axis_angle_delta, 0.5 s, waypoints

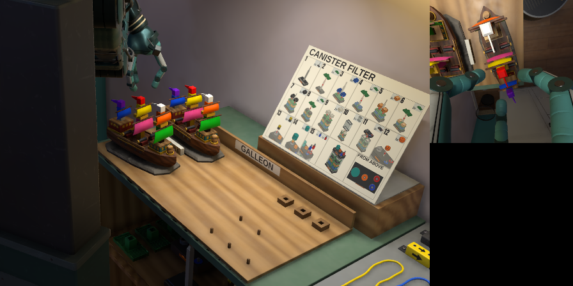R 561 174 1049, -5 -2 -100, -42 91 0, 56, tips 0 -36 153, 31 18 153, -32 18 152. Base. Camera -795 -590 1705, 82 32 -48, 39 -92 6

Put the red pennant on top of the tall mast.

done
